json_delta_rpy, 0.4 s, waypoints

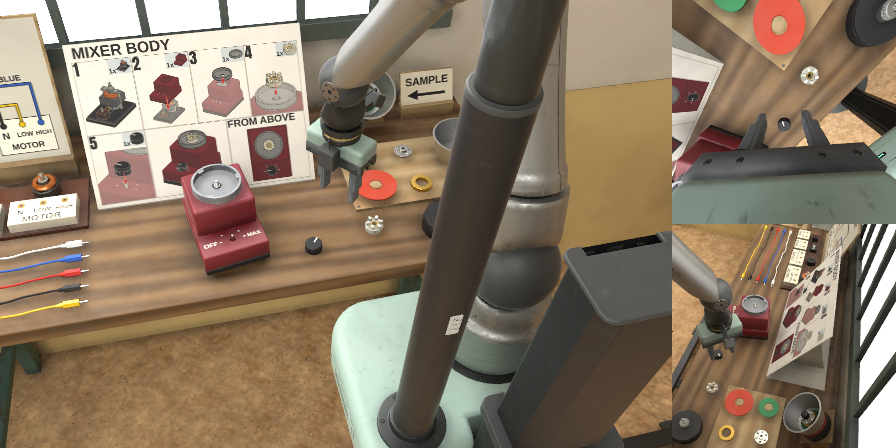R 373 137 109, 0 0 -100, -76 -65 0, 50. Camera -381 353 884, 64 -18 -74, -24 -97 3

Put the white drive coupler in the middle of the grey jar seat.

{"arm": {"position": {"x": -13.8, "y": -67.1, "z": -61.1}, "rotation": {"roll": 0.0, "pitch": 0.0, "yaw": 0.4}}}
